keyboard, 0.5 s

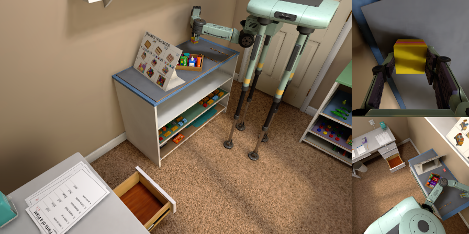R 186 891 2030, -1 100 0, 52 0 -85, 50. Base. Camera 1695, 0 69 72, 100 -1 0

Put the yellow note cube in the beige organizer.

> a9 r36 s89 e8 x9
